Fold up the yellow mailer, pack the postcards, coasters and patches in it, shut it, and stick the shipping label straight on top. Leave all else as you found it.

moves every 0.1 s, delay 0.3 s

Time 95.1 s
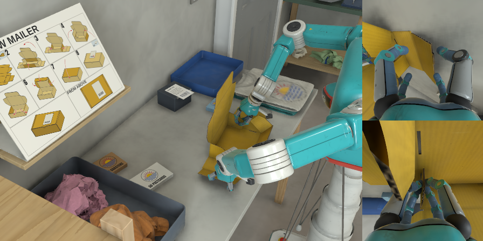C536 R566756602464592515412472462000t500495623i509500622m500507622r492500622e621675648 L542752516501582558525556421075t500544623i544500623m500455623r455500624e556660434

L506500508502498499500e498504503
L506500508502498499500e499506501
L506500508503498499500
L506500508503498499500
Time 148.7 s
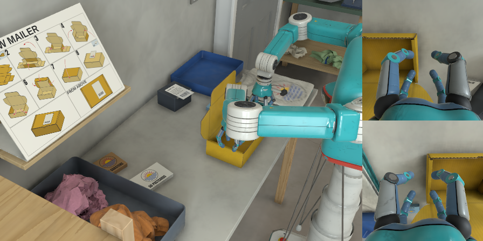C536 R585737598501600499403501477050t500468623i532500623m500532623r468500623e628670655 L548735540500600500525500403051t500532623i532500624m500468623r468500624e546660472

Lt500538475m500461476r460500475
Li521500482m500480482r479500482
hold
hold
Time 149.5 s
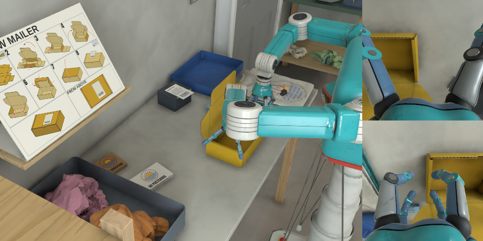C536 R585736599501600499403501477050t500468623i532500623m500532623r468500623e627670655 L548735540500600500524500403126t500604600i604500601m500398603r396500601e546660472

R512493548501499500500 L476499463500503501500t500503495i489500507m500511507r511500507
R511493545 L476499463500503501500t500502496i495500503m500505503r505500503
R508495527 L476498463501503500500t500494504i495500504m500505504r505500504
R503498509 L476499462501504500500t500495504i496500503m500505503r504500503
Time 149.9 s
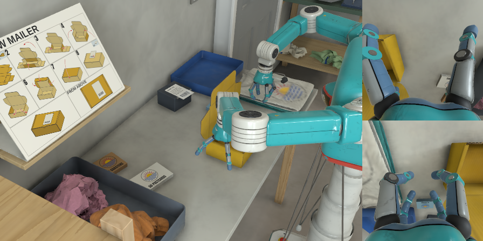C536 R590734621501600499403501477050t500468623i532500623m500532623r468500623e641666666 L538733523498600500519501402126t500591612i591500611m500409611r409500611e548657457

L476500462500504501500t500495504m500504503
L477499466500503501500t500494504e509493480
Re499496500 L487498479i492500504m500507504r508500504e505495489
L496498494t500497502i499500500m500501500r501500500
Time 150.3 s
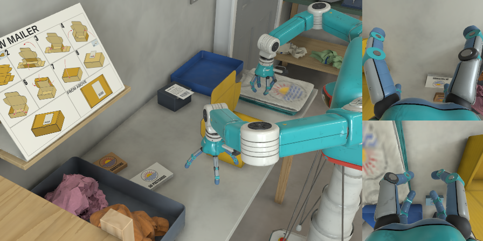C536 R592733631501600499403501476050t500468623i532500623m500532623r468500623e650664671 L527733506498600501514502401126t500588613i584500616m500415616r416500616e552656443

L500499499t500496502i493500503m500507503r507500503
Lt500500501i503500498m500497498r497500498
Lm500497499 B501500499
B510500491
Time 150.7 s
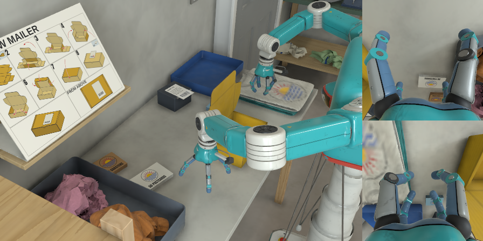C536 R592733631501600499403501476050t500468623i532500623m500532623r468500623e649663671 L522733498497600501512502401126t500583617i580500619m500420618r420500618e554654438

B523500477
R498501503 L497501503r499500500 B531499466
Li501500500 B530500466
B519499480
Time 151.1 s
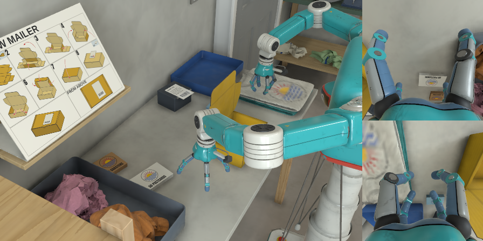C536 R591732633501600500402501478050t500468623i532500623m500532623r468500623e649663672 L520733502497600502510502401126t500583618i582500617m500417617r418500617e552654439

R503496496 L504497496500500501500
hold
hold
hold
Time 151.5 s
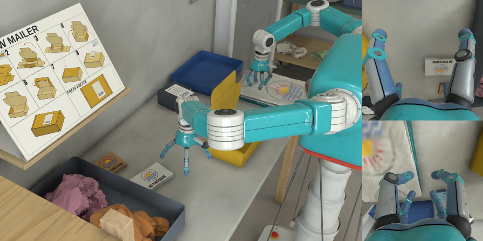C536 R589733643502600499401501486050t500468623i532500623m500532623r468500623e651663677 L507734519497600501502501400126t500583618i583500617m500417617r417500617e533655455

R499500501
hold
hold
hold
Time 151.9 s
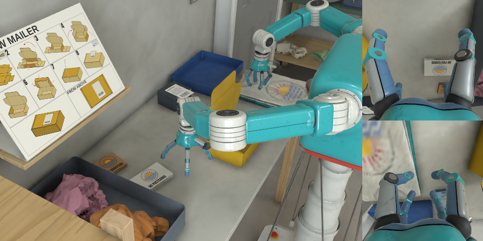C536 R588733643501600499401501485050t500468623i532500623m500532623r468500623e650663677 L507734518497600501502501400126t500583618i583500617m500417617r417500617e534654454

hold
L499502498 B500500500
L493517488
L486535478
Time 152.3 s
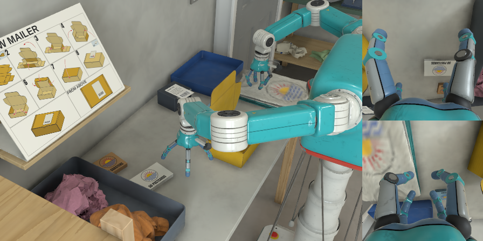C536 R589733643501600499401501485050t500468623i532500623m500532623r468500623e650663677 L507733517497600501503501400126t500583618i583500617m500417617r417500617e534654454

L483543474
L482541477
L479526491
L474510507
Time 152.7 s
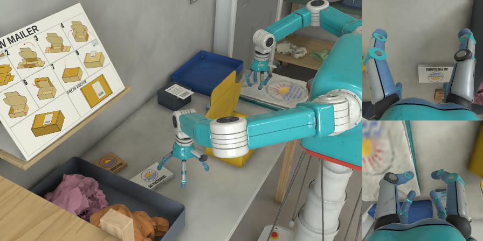C536 R589733643501600499401501485050t500468623i532500623m500532623r468500623e650663677 L503744511497600501503501400126t500583618i583500617m500417617r417500617e534658452

L471502517
L471500518e493509529
L471499518e494510531
L474499517e496510530
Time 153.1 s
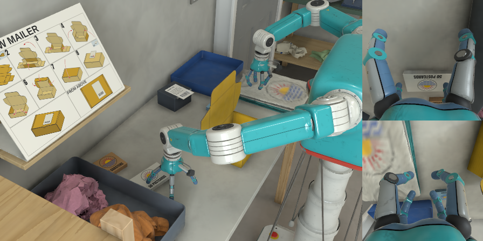C536 R589733643501600499401501485050t500468623i532500623m500532623r468500623e650663677 L492754509497600501503501400126t500583618i583500617m500417617r417500617e533667456

L485500510
hold
hold
L501498499
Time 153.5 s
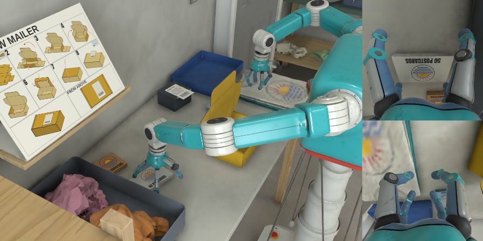C536 R589733643501600499401501485050t500468623i532500623m500532623r468500623e650663677 L481755515497600501503501400126t500583618i583500617m500417617r417500617e530671469

L499499501
L491500508
L485502515500499500500
L486506514
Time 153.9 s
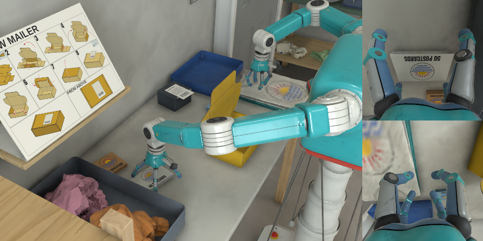C536 R589733643501600499401501485050t500468623i532500623m500532623r468500623e650663677 L480755516497600501503501400126t500583618i583500617m500417617r417500617e530672470

L491510508
L497513503
L500514500
L501508500
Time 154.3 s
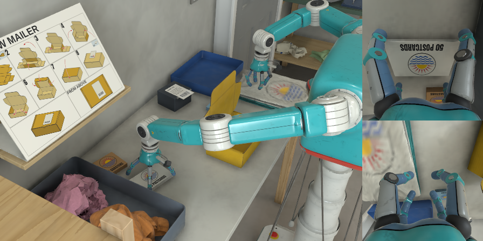C536 R589733643501600499401501485050t500468623i532500623m500532623r468500623e650663677 L474757521497600501504501400126t500583618i583500617m500417617r417500617e530676480

L500501500
hold
hold
Lt500493504i496500503m500505503r504500503
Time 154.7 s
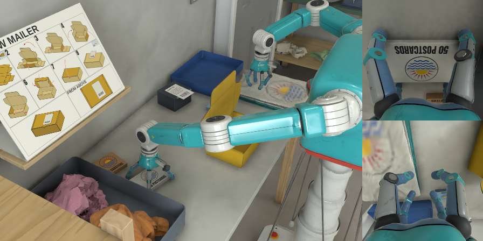C536 R589733643501600499401501485050t500468623i532500623m500532623r468500623e650663677 L474762521497600501504501400126t500583618i583500617m500417617r417500617e531681484

Lt500492504i495500503m500506503r505500503
Lt500495502i499500500m500506503r506500503
Lt500501499m500505503r506500503
hold
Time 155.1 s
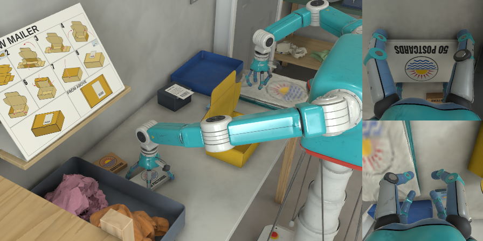C536 R589733643501600499401501485050t500468623i532500623m500532623r468500623e650663677 L473762521497600501504501400126t500580619i582500618m500419618r419500618e531681484

Lm500503502r503500502
Li502500499m500505502r503500502
L501499499m500505502r504500502
Lr504500501
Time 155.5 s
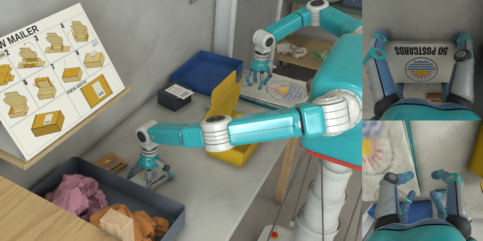C536 R589733643501600499401501485050t500468623i532500623m500532623r468500623e650663677 L473762521497600501504501400126t500579620i581500618m500424621r425500621e531681484

Lr505500501
Lm500507501r505500500
Lr505500500
Lm500507501r505500500
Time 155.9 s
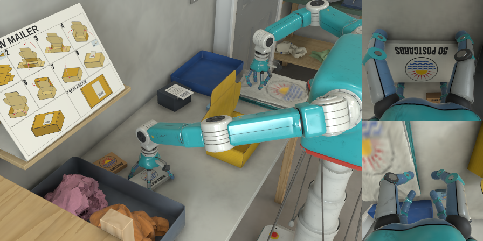C536 R589733643501600499401501485050t500468623i532500623m500532623r468500623e650663677 L473762521497600501504501400126t500579619i583500617m500426622r428500623e531681484

Lm500507501r499500500
Lm500507501r499500500
Lm500507501
Lm500507501
Lm500507501
Lm500507501
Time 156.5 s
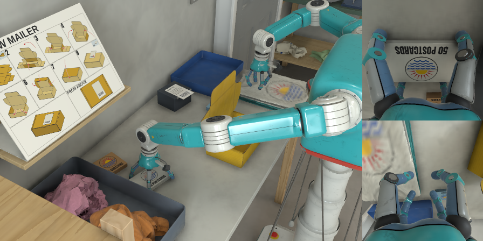C536 R589733643501600499401501485050t500468623i532500623m500532623r468500623e650663677 L473762522497600502504502400126t500579619i583500617m500432622r432500623e531681484

Lm500508501
Lt500495503m500504501r502500500
Lt500489505i492500504m500512503r511500503
Lt500484506i483500507m500521503r520500503
Lt500482506i478500508m500529502r525500503
Li482500506
Li484500506r524500503
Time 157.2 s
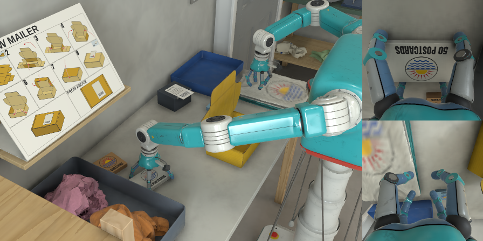C536 R589733643501600499401501485050t500468623i532500623m500532623r468500623e650663677 L473762521497600502504502400126t500576621i580500618m500436622r434500624e531681484

Lm500525502
Lr523499503
hold
L501499499
L501491499
L503482497i485499505m499525501r523499502
L514481489i484499505m499526501r523499502
L529487480i485499505m499526501r523499502e498476457
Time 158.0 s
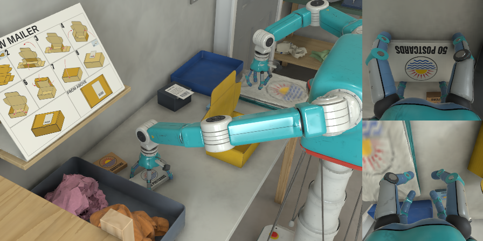C536 R589733643501600499401501485050t500468623i532500623m500532623r468500623e650663677 L474762521497600501504501400124t500575622i577500620m500437623r435500624e531680484

L538492474i485499505m499526501r523498502
L542492472i485499505m498526501r523498502
L543489478i485498505m498526501r523498502
L542483489500499499500i485498505m498526501r524498502
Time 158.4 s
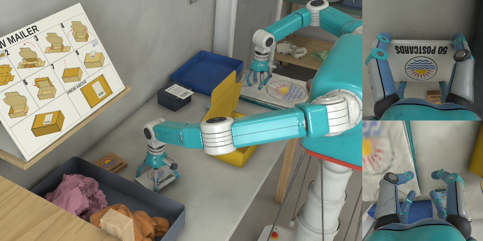C536 R589733643501600499401501485050t500468623i532500623m500532623r468500623e650663677 L482756516496600501504501400124t500575622i577500620m500438623r435500624e530673472

L541476502500497499500t499485504i485498505m498526501r524498502
L540471513500496500500i485498505m498526501r524498502
Re500501500 L538469518500497500500i485498505m498526501r524498502e500481500
L538468519500497500500t499485505i485498506m498526501r524498503
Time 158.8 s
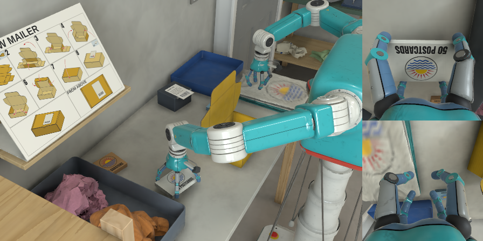C536 R589733643501600499401501485050t500468623i532500623m500532623r468500623e650663677 L501751509496600501505501400124t500575622i577500619m500438623r436500624e533664454

L541474517500496500500t499485505i485498506m498526501r524498503
L546483514500496499500t499485505i485498506m497526501r524498503
L547491515500497499500t499485505i484498505m497526501r524497502
L546496521500497500500t499485505i484498505m497526501r524497502
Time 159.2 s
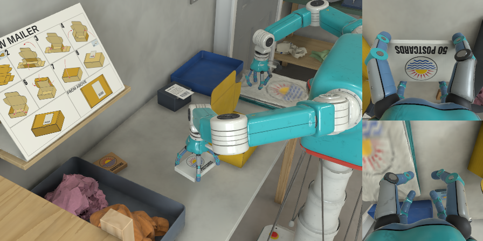C536 R589733643501600499401501485050t500468623i532500623m500532623r468500623e650663677 L518738517496600501511502401124t500575621i578500619m500438623r436500624e534656452

L542498529500497500500t499485505i484498505m497526501r524497502
L536498536499497500500t499485505i485498505m497526501r524497502e490508544
L530499542500497500500t499485505i485498505m497526501r524497502e492508551
L525500546500497500500t499485505i485498505m497526501r524497502e495508553
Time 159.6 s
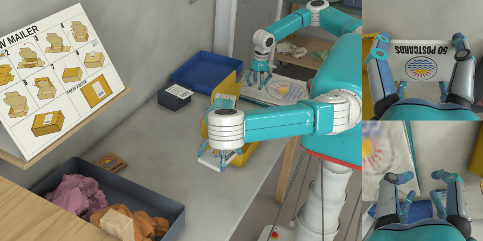C536 R589733643501600499401501485050t500468623i532500623m500532623r468500623e650663677 L538735526496600501516501401124t500575621i578500619m500438623r436500624e532656457

L523501546500498500500t499485505i485498505m497526501r524497502
L522501546500498500500t499485505i485498506m497526501r524497503
L522500547501497500500t499485505i485498506m497526501r524497503
L522500547501497500500t499485505i485498506m497526501r524497503
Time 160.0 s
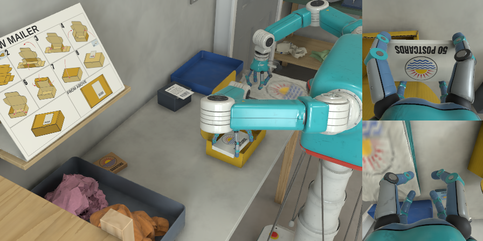C536 R589733643501600499401501485050t500468623i532500623m500532623r468500623e650663677 L550736546496600500520501402124t500575621i578500619m500438623r436500624e528659479

L517500534500498500500t499486505i485498505m497526501r524497502
L508499514t499486505i485497505m497526501r524497502
L502498502t499485505i485497505m497526501r524497502
L500498499501500500500t499485505i485497505m497526501r524497502
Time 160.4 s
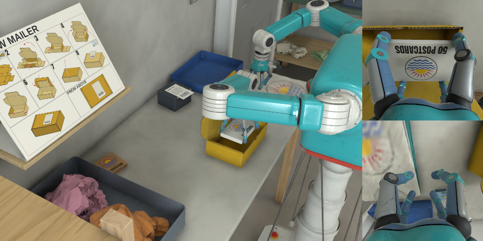C536 R589733643501600499401501485050t500468623i532500623m500532623r468500623e650663677 L558737567497600500524501403124t500575622i578500619m500438623r436500624e531664501

Lt499485505i485497505m497526501r524497502
L500506505t499486505i485497505m497526501r524497502
L499518514t499486505i485497505m497526501r524497502
L500528514t499486505i485497505m497526501r524497502
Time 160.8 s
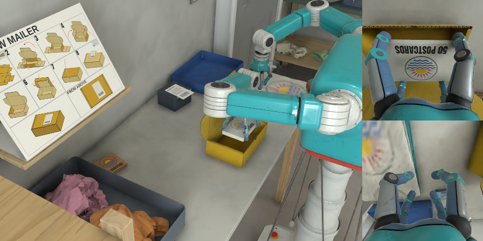C536 R589733643501600499401501485050t500468623i532500623m500532623r468500623e650663677 L559737568497600500525501403124t500576622i578500619m500438623r436500624e532665505

L501533506t499486505i485497505m496526501r524497502e506518509
L501534500t499486504i486497505m496526501r524497502
L500532499t499486505i486497506m496526501r524497502
L501525499t499486505i486497506m496526501r524497502
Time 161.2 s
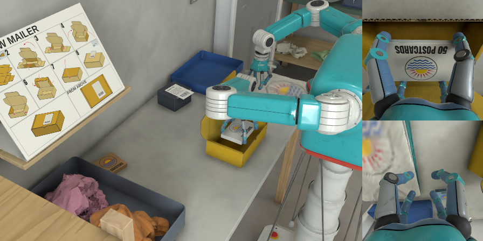C536 R589733643501600499401501485050t500468623i532500623m500532623r468500623e650663677 L559746573497600500525501403124t500576622i578500619m500438623r436500624e534670509

L501516500t499486505i485497506m496527501r524497502
L501507500t499486504i485497505m496526500r524497502
Lt499486505i485497505m496526501r524497502
L501499499t499486504i485497505m496525501r524497502
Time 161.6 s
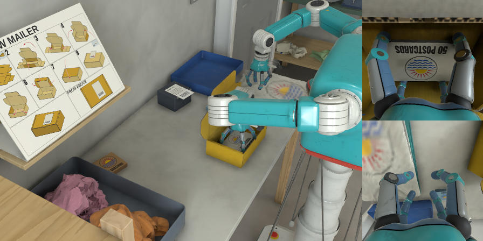C536 R589733643501600499401501485050t500468623i532500623m500532623r468500623e650663677 L558760573497600500525501403124t500576622i578500619m500438624r436500624e536678511

Lt499486504i485497505m496525501r524497502
Lt499487504i486498505m497524501r523497502
Lt499494503i494499503m498511502r511499502
Lt500501500i501500500m500499500r499500500
Lt500502500i502500499m500499500r498500500
Lt500502499i502500498m500498500r498500500
Lt500503498i503500497m500497500r497500500
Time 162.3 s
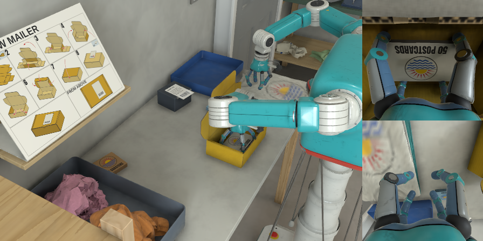C536 R589733643501600499401501485050t500468623i532500623m500532623r468500623e650663677 L559761573497600500525501403125t500576621i579500619m500438624r435500624e536680511

Lt500506495i510500493m500486497r487500495
Lt500510492i517500488m500476489r480500489
Lt500507495i513500492m500481491r484500491
Lt500503498i505500497m500490494r491500494
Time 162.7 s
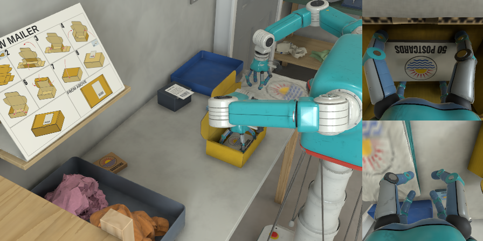C536 R589733643501600499401501485050t500468623i532500623m500532623r468500623e650663677 L559761573497600500525501403126t500580619i582500617m500434623r431500624e536680511

Li499500500r497500498
Lt500499501i495500503
Li494500504
Li496500503
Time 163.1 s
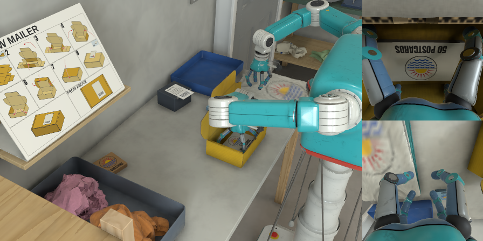C536 R589733643501600499401501485050t500468623i532500623m500532623r468500623e650663677 L559761573497600500525501403126t500588614i594500610m500414615r414500615e536680511

hold
L500493499
L500483499
L501473500
L501465500
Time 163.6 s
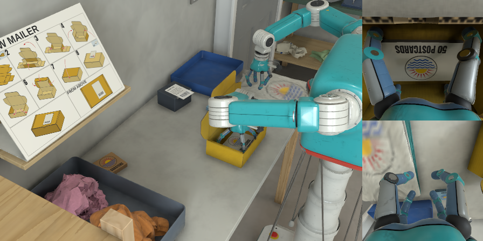C536 R589733643501600499401501485050t500468623i532500623m500532623r468500623e650663677 L559761573497600500525501403126t500587614i587500614m500414615r414500615e536680511

L500458500
L500453500e495471497
L500464499e497475499
L501484499e499488500
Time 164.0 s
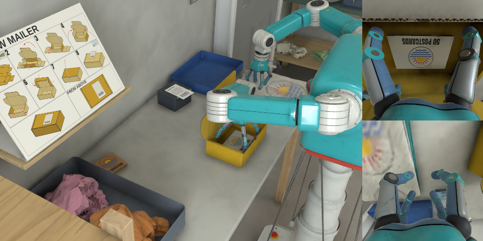C536 R589733643501600499401501485050t500468623i532500623m500532623r468500623e650663677 L559748573497600500525501403126t500587614i587500614m500413615r414500615e535674510

hold
L500499500
Lt500498502i499500501m500501501r501500501
L497492488500496500500t500489507i491500506m500510506r509500506
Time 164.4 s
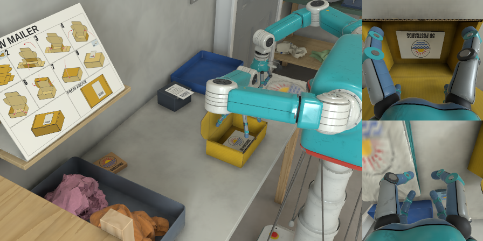C536 R589733643501600499401501485050t500468623i532500623m500532623r468500623e650663677 L559737573497600500525501403126t500587614i587500614m500413615r414500615e533664509

L490482470500490501500t500486508i488500508m500513508r512500508
L484476459501487501500t500486506i488500507m500513507r513500507
L484475456501487501500t500490503i487500504m500511504r513500504
L485475457500486500500i487500502m500511502r513500502
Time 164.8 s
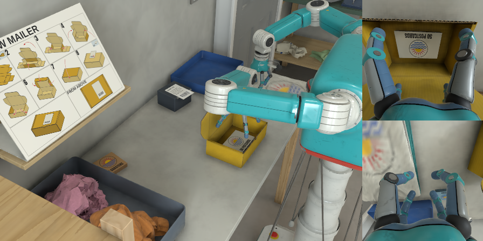C536 R589733643501600499401501485050t500468623i532500623m500532623r468500623e650663677 L557734569497600500529501404126t500581619i583500617m500418617r418500617e532664507

L484475458500486500500t500497500i493500501m500507501r507500501
L483477457500486501500t500498500i495500500m500505500r505500500
L482480456500486500500t500496500i496500500m500505500r503500500
L479487457500485500500t500497500r503500500
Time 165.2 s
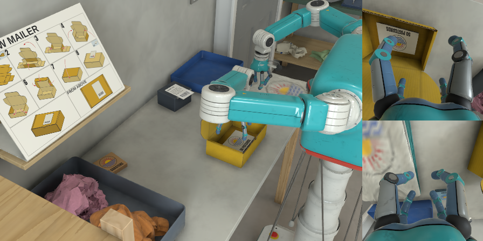C536 R589733643501600499401501485050t500468623i532500623m500532623r468500623e650663677 L551724550496600501548503412122t500568623i566500623m500433623r434500623e529656487

L474494458500485501500t500497500m500502500
L470498459500485501500t500499500i498500500m500502500r501500500e515491455
L468499460500485500500t500495501i490500501m500510501r510500501
L467499461501484500500t500498500i501500500m500499500r501500500
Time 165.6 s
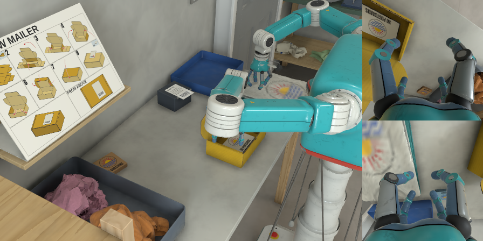C536 R589733643501600499401501485050t500468623i532500623m500532623r468500623e650663677 L542717531495600500567504426113t500564623i562500623m500438623r438500623e531650464

L467499462501484501500i502500500m500498500r498500500
L466499461500485501500t500501499
L466499462500485501500
L467499462500484501500
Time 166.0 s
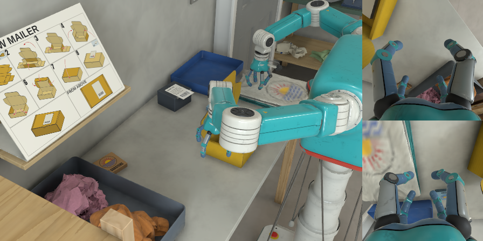C536 R589733643501600499401501485050t500468623i532500623m500532623r468500623e650663677 L528717513494600500583505444106t500561624i558500624m500442624r442500624e539647445

L467499462500485501500
L476499471500489501500
L490499488
L499498498500499500500
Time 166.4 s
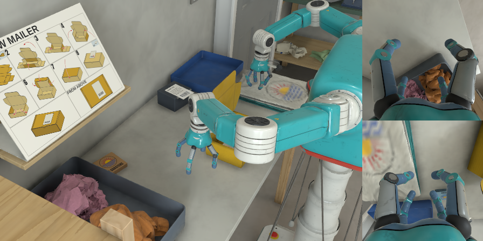C536 R589733643501600499401501485050t500468623i532500623m500532623r468500623e650663677 L513717495493600499593506465109t500562623i561500623m500439624r438500624e547646434

hold
hold
hold
R501498500
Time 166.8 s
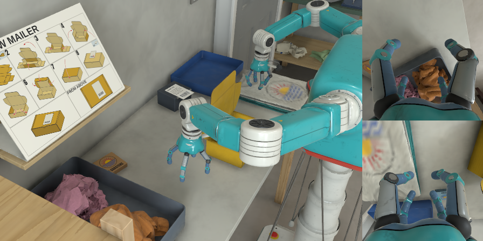C536 R589733643501600499401501485050t500468623i532500623m500532623r468500623e650663677 L508717489493600499596506471109t500562623i561500623m500439623r438500624e549645431

hold
Re500502500 L500498500e501503500
R500498499e500504501 Le502506500
Re501506501 Le502508499
Re501506501 Le502509498
R501498500e501507501 Le502511498
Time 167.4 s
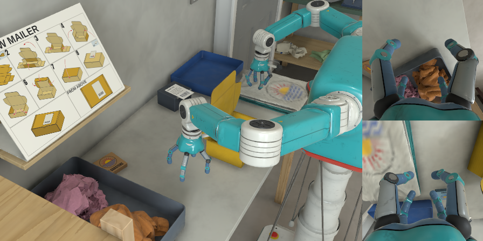C536 R589733643501600499401501485050t500468623i532500623m500532623r468500623e650663677 L508717490493600499596506471109t500562623i561500623m500439623r438500624e549646431

Re501509501 Le502513499
Re501510501 Le503514499
Re501510501 Le502515499
Re501509501 Le502514499
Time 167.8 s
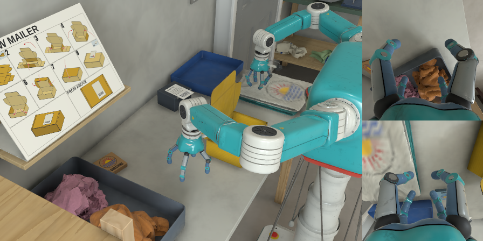C536 R589733643501600499401501485050t500468623i532500623m500532623r468500623e650666677 L508717489493600499596506471109t500562623i561500623m500439623r438500624e550650431

Re501510501 L500498499e502514500
Re501512501 L500498500e501517500
R501498500e501511501 Le501517500
Re500511500 Le501517500
